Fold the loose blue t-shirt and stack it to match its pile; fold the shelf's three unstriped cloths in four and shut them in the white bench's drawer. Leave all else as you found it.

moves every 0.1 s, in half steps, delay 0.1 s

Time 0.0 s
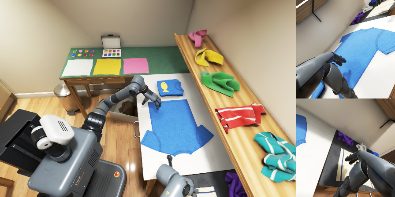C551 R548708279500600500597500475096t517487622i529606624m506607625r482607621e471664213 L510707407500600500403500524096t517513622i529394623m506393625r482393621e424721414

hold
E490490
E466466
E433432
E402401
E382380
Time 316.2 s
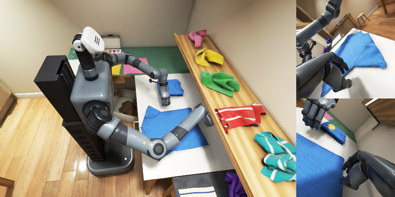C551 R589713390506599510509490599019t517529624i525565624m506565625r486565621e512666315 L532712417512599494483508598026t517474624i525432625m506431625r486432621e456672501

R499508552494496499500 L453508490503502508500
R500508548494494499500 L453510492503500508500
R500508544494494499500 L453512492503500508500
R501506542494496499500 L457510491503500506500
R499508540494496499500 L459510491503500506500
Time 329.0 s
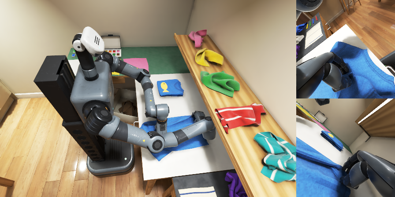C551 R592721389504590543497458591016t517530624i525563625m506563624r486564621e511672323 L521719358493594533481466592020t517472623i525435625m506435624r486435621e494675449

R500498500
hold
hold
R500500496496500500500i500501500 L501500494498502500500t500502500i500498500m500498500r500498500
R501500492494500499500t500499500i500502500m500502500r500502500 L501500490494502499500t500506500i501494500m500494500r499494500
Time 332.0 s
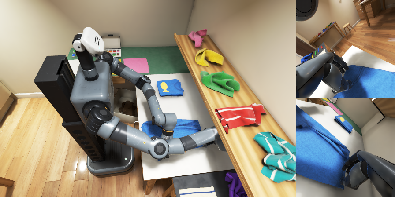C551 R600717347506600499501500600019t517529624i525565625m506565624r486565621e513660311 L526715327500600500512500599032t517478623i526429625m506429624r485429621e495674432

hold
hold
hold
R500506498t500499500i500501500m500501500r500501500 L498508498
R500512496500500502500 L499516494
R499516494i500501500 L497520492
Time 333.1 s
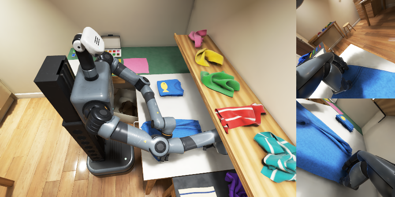C551 R600722345505600500501500600021t517528624i525566625m506566624r486566621e514661314 L525722325500600500511500599032t517478623i526429625m506429624r485429621e493676429

L500500500
hold
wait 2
R500502500
R500504500 L500504500500500502500
R500506500 L500506500
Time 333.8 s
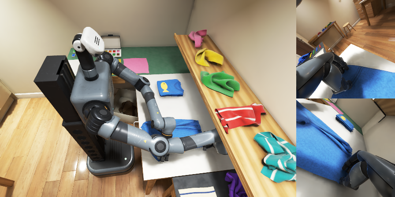C551 R600722345505600500501500600021t517528624i525566625m506566624r486566621e514661314 L525722325500600500511500599032t517478623i526429625m506429624r485429621e493676429

R500506500498500500500 L498504500
R500506500 L498506500
R500508500 Lm500499500
R500508498i500501500 Lt500500501
L500506500i500499501
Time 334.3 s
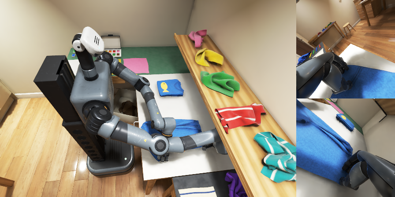C551 R600723345505600500501500600021t517528624i525565624m506566624r486566621e514661315 L525722324500600500511500599032t516478624i526429624m506429624r485429621e493676429

R500510498 L500508500t501500501m500499501
Ri500502500
Li500498500
hold
Ri500502501
Lt501500500i500497500
hold
Rt500505500i500497500m500496500r500495500 L500508502t501493500i500504500m500505500r500506500
R500510500i500496500 L500508504
R500510502t500505500m500495500r500495500 L501508506m500506499
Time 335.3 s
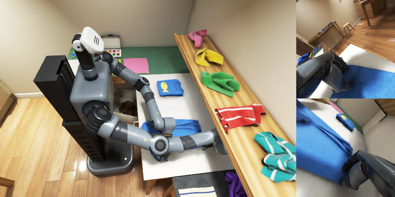C551 R600723345505600500501500600019t517529624i525564624m506564624r486564621e514661315 L525722325500600500512500599029t516476624i526430625m506430625r485431621e493677429

Rt500505500i500496500m500495500r500495500 L501508506t500493499i500505500m500506500r501506500
R500510500t500505500i500496500m500495500r500495500 L501508506t500494499i500505500m500505500r501506500
R500510500t500506500i500496500m500495500r500495500 L501508506t500494499m500505500r501506500
R500510500t500506500i500495500m500495500r500495500 L503508508i500505500m500506500r501506500
R500510502t501506499i500495500m500495500r500495500 L503508508t501496500i500505500m500505500r501506500
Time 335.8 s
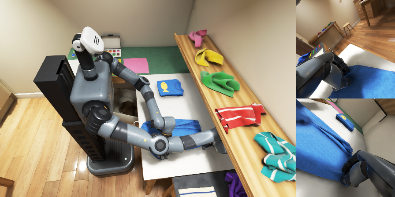C551 R600723346505600500501500600006t516535624i525559625m506557625r487556621e514661315 L525722326500600500512500599015t516468623i525437625m506438625r486440621e493677431

R500512502t501507499i500495500m500495500r500495500 L503508506t501496500i500505500m500505500r501506500
R500512502t501506500i500495500m500495500r500495500 L503510506i500505500m500506500r501506499
R500510500i500495500m500495500r500495500 L503510508t500496500i500505500m500506500r501506499
R500512500t500501499i499494499m500494499 L503508508t500496500i499506500m500506499r501506500
R500512500t500503499m500498500 L503510508t500495500i499506500m500507499
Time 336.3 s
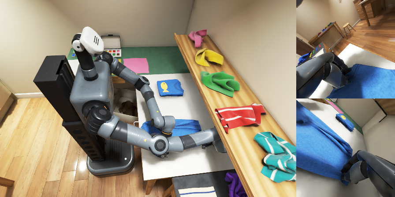C551 R599723347506600500501500600000t516539625i524554625m506551625r487549621e514661316 L525722327500600499512501599004t517465624i524443625m506445626r487449621e493677432

Rt502520493i499490496m500496497 Lt500494500i499507499m500507499
R500510498t505534485i499484492m500493495 L503510504t500498499i499508498m500502499
Rt507543477i498478488m500490493 Lt502483494i499512496m500507496
Rt507536479m500490494 L503510504t504468486i498519492m500511494
Rt507534480 Lt506458479i498525488m500515493
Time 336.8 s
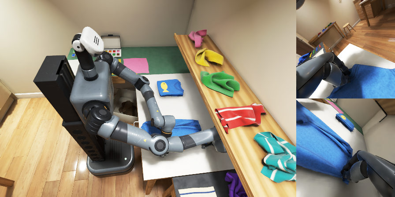C551 R599723348505600500501500600000t515548622i524550624m506550624r487548621e514661315 L525722328500600499512501599001t516464624i524448625m506447625r487452622e493677432

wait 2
Lt506459478
L504506502
R502504498502500500500 L503500504500498500500
R500500500 L503494504498496500500m500515492
R500498500502500500500 L503490504496498501500
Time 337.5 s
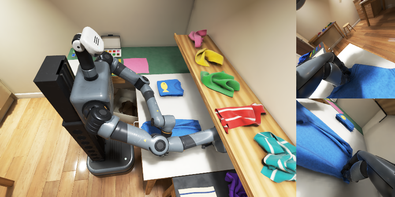C551 R600723347505600501501499600000t515549622i524551624m506551625r487548621e514662315 L525722328500600499511501599000t516463624i524448626m506448626r487452622e493678434

R500494502 L501486506496498501500
R500490504502500500500 L499482510496496500500
R497490506504500500500 L499482512496496500500
R497490508 L498484514496496501500
R499490510 L496482516494496501500
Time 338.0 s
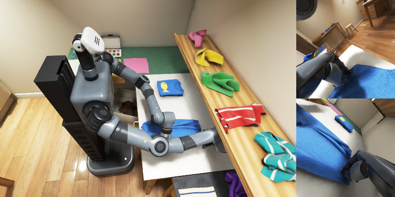C551 R599721349505600503501497600000t515549622i524551624m506551625r487548621e514662314 L525717331500600495508505600000t515462624i524448626m506448626r487452621e493679438

R498490514 L495482524494496501500
R496490520498498500500 L494482530492494501500
R493492521 L494482535492494501500
R495492524498498500500t503502499i500495499m500498499r500504500 L491484539492494501500
R495494526496498500500 L493488539490494501500
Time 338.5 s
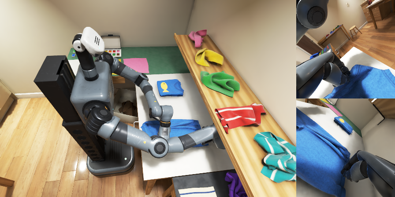C551 R598718353505600502500498600000t515549622i524551624m506551625r487548621e513662313 L524712338500599488502512599000t515462624i524448626m506448626r487452621e489682449

R495496526t502501499i500495498m500498499 L493494539490494501500
R495498524496500501500 L491500537492494501500
R497500522494498501500m500499499 L494504533492492499500
R498502520494498499500t502507497 L494506532492492499500
R496504520496500500500t501502498i500497499m500500499 L494510532492494501500
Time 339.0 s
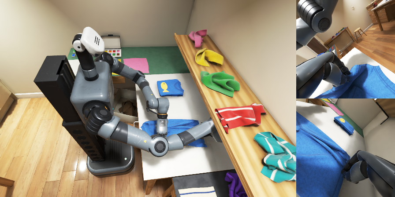C551 R597718359505600497498503600000t515545622i524552625m506551624r487552621e514662315 L522711348501598479496521598000t515462624i524448625m506447626r487452621e482687461

R496504520496498500500t500499500i500499500m500501501 L492512529492494501500
R496504516494498499500t500499500 L493512525492494501500
R496504516492500499500t500499500i500499500m500501501 L495512524494494499500
R496504516490500501500t501499499 L495512522494496499500
R498506514490500501500i500500499m500502501 L494512517494496499500
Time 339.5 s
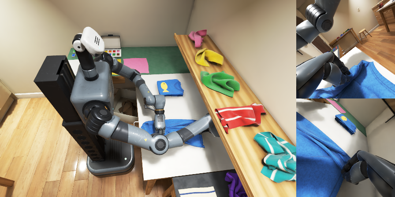C551 R596719364505599491497509600000t515544622i524552625m506551625r487552621e514663318 L520714355503596472490528596000t515462624i524448625m506447626r487452621e474691469

R498506514490500499500t501507497i500496498m500498499r500496500 L496514516494496499500
R499508512488500499500t503522491i499488494m500494497 L496514514494498499500
R499506510490500501500t506534483i498480490m500489494 L499514512496498500500
R497506508492500501500t507533482i498479490m500488494 L497514510496498501500
R499504508494500499500t507531482i498479489 L497508506
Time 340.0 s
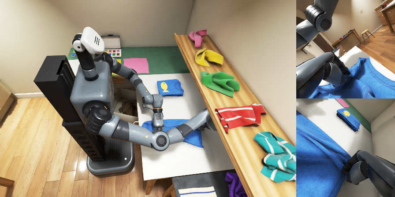C551 R596721367505598482498519598000t515548621i524552624m506552625r487548621e515662321 L520718359504594467488533594000t515462624i524448625m506447626r487452621e469693472

R500502504t507530482m500487493 L500504504
hold
hold
Rt508531482i498479489m500486492
hold
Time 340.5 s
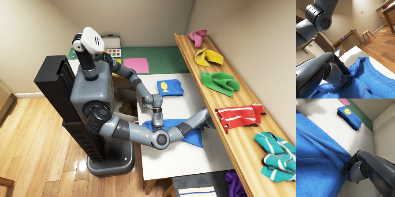C551 R596721367505598480498520598000t514550621i524551624m506553626r487548621e515662322 L519719360504594467487534593000t515462624i524448625m506447626r487452621e468693473

hold
Rt508531482
hold
L500502500
hold
hold
L500500500
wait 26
L500500500
R500494498504500500500t507525486i499482492m500489494r500502500 L500494498
R498488498506500501500t504504496i500498498m500500497r499511501 L501488494504500499500
R499486494508500499500t502482502i501512500m500510500r499515500 L501486492506500499500
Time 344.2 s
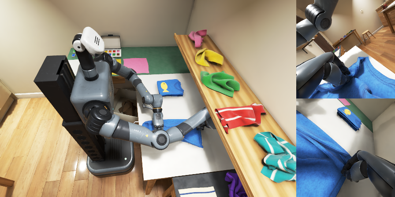C551 R596720367505598481498519598000t515550621i524553625m506553626r487549621e515662321 L520718359504594467487533593000t515462624i524448625m506447626r487452621e469693472

R499484490512500500500t501476503i501515501m500513500r499516500 L501484490506500501500
R498484488514500500500t501477503i501514500m500510499r499509499 L503484488506500501500
R498488486514500500500m500508499r499508500 L504488486508498499500
R499490480512500501500 L502492484508498499500
R497492475512502501500 L502496482506500501500
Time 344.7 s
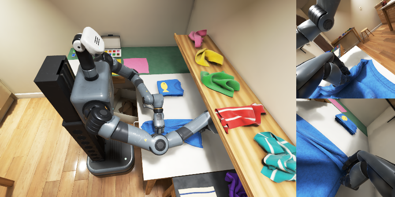C551 R595717365506600493497507600025t516526623i525569625m506567624r486567621e513663315 L520715356504596474487527595000t515462624i524448625m506447626r487452621e474691468

R498494468512502501500 L504498480506500501500
R499496458512502501500e491498473 L505498478506500501500
R498498453512504501500e490498468 L504500480504500500500
R498498453510504501500 L502500484504500500500
R495498459506504503500 L501502490
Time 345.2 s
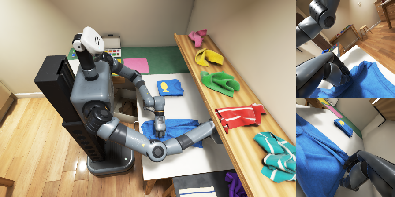C551 R595715354504600504500496600027t516525623i526569625m506569624r485569621e510664307 L521714351503598479487522597000t515462624i524448625m506447626r487452621e478690463

R496500465501504504500 L501504494
R496500467500504504500 L500510496
R496500471500502504500 L500514496
R495500473500502504500 L498512498
R497500477 L498510500
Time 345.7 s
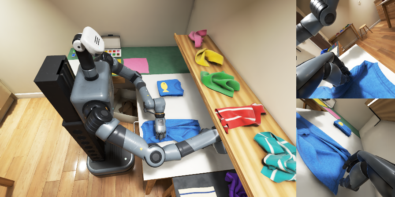C551 R594715345501600505503495600027t516525623i526569625m506569624r485569621e509664303 L522717350503598479487521597000t515462624i524448625m506447626r487452621e478691461

R498502488 L500506500
hold
hold
hold
hold
R498506500498502502500
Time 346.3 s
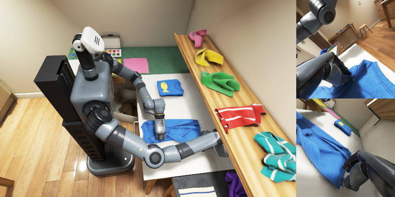C551 R593716343501600505504495600027t516525623i526569625m506569624r485569621e509664303 L522718350503598479487521597000t515462624i524448625m506447626r487452621e478691461

R498514500496504501500
R496520500496504500500
R496522498496504500500
R496520498496504501500
R496516500496502501500
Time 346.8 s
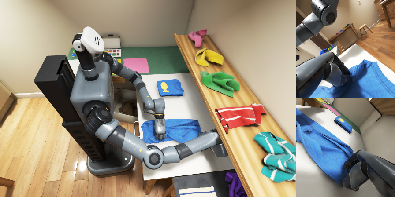C551 R592721342500600501507499600027t516525623i526569625m506569624r485569621e508666302 L522718350503598479487521597000t515462624i524448625m506447626r487452621e478691461

R496510500
hold
hold
hold
R502500500
R502504500
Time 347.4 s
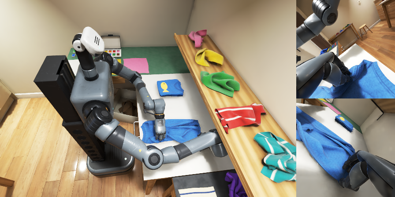C551 R592722342500600500508500600027t516525623i526569625m506569624r485569621e508666302 L522718350503598479487521597000t515462624i524448625m506447626r487452621e478691461

R500508500
R498508500500500498500
R500508500
R500508500
hold
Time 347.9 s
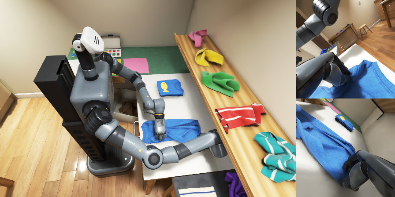C551 R592723342501600500508500600027t517525623i526569624m506569624r485569621e507667303 L521718350503598479487521597000t515462624i524448625m506447626r487452621e478691461

R500510498
Rm500501501
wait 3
R500510500t500505500i500496500m500496500r500494500
R500510502m500495500
R500510502i500496500
R500510502t500504500i500496500m500495500r501494500
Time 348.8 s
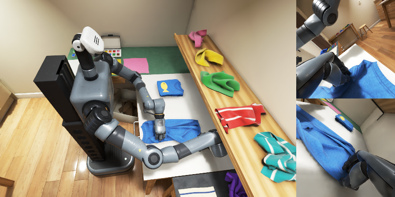C551 R592723343501600500508499600020t516528623i525566624m506564624r486564621e507667303 L521718350503598479487521597000t515462624i524448625m506447626r487452621e478691461

R500510502t500504500i500496500m500496500r501494500
R500510502t500504500i500496500m500496500r501494500
R500512502t501505500i500496500m500496500r501494500
R500510502t501505500i500496500m500496500r501494500
R500510502t501505500i500495500m500496500r501494500
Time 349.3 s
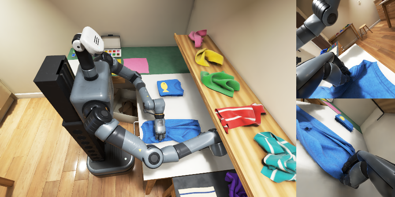C551 R592723344501600500508500600010t516533624i525560625m506558624r487555621e508667303 L521718350503598479487521597000t515462624i524448625m506447626r487452621e478691461

R500512502t500505500i500495500m500496500r501494499
R500510502t500506500i500495500m500496500r500495499
Rt500506500i500495500m500496500
Rt500507499i499494500m500495500r500498500
Rt501503499i499494499m500495500
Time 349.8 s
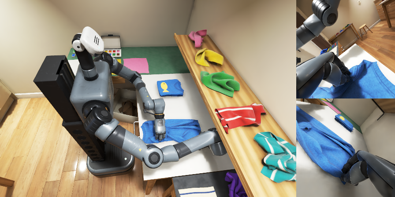C551 R592723344501600500508500600001t516537625i524554625m506554625r487548621e508667303 L521718350503598479487521597000t515462624i524448625m506447626r487452621e478691461

R500512498i499493499m500494500
Rt501511497m500497499
Rt503526490i499487494m500495496
Rt505539482i498480490m500491494
Rt506542478i498477488m500489493
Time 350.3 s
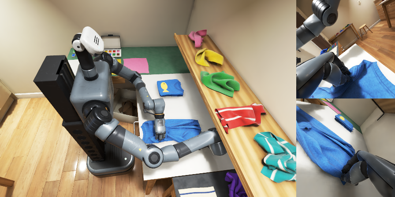C551 R592723344501600500508500600000t516538624i524552625m506553625r487548621e508667303 L521718350503598479487521597000t515462624i524448625m506447626r487452621e478691461

Rt507540478 L502500500
R500508498 L502494496502502500500
R500504498500500500500 L503488492504504500500
R502500496502498498500 L503486488504506500500
R504496497502498496500 L504486486504506500500
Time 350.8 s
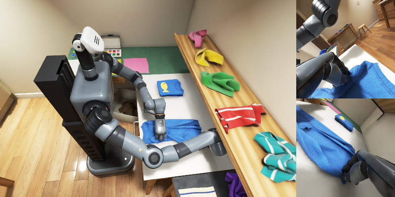C551 R593723344502600501507499600000t516540624i524552625m506553625r487548621e508667303 L522715348503598481489519598000t515462624i524448625m506447626r487452621e481689460

R504492499502498496500 L504484482506506501500
R504490499504498497500 L502486480506508501500
R506492499504498497500t507538479 L503490478506508501500
R508496501504496497500 L503496474506508501500
R510496501504494497500 L504500470508508501500
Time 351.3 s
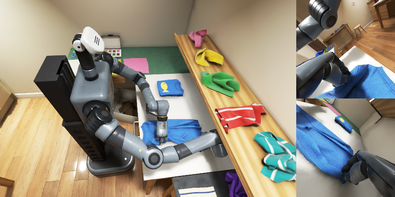C551 R594721344505600505504495600000t515540623i524552625m506553625r487548621e508666303 L523713342501599487496513599000t515462624i524448625m506447626r487452621e487685453

R512498501502494496500 L504502466510508499500
R514498502503494494500 L505504462510508499500
R514498502503494494500 L505508460508508499500
R514500502502496496500 L502510464508506499500
R514500502500496496500 L502510470506506499500
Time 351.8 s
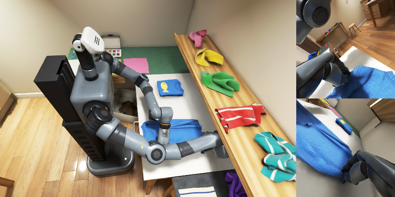C551 R598721344509599508499492600000t515540623i524552625m506553625r487548621e511664309 L524714333500600496504504600000t515462624i524448625m506447626r487452621e492679440

R512500501500496496500 L501512474504506499500
R510502503500496496500 L501514476502506498500
R508502501 L501516480502506500500i498525488
R508504501498498498500 L500518482502506500500
R508504501499498496500 L498516484502504498500
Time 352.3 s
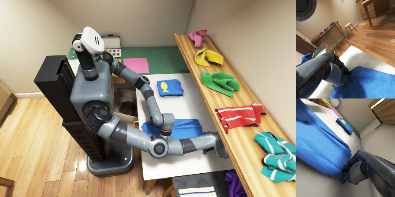C551 R601721345512599509495492600000t515540623i524552625m506553625r487548621e514661314 L524719326500600499510501600000t514462624i524449625m506447626r487452621e493677432

R506502501 L499514490502504498500i498524488
hold
L500502498
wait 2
Lt509460479i498523488
L498502498t507472487i499514493m500508494r500495500
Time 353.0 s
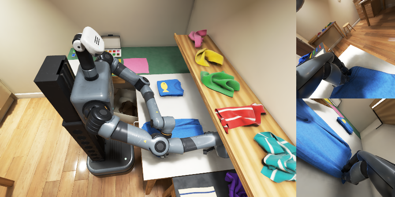C551 R602722345513599508495492600000t515540623i524552625m506553625r487548621e514661315 L524720325501600500512500599000t514462624i524449625m506447626r487452621e493677430

L499502496500500502500t504496497i500496499m500494498r499487500
L499502494t503513500i502484501m500486499r498479500e506488499
L499500494t503517500i502482500m500486499e512482501
L500500496t502519501i502483499m500486500r499489500e508486501
R500500500 L500500496500498500500t501508500i501493499m500494500e504492499
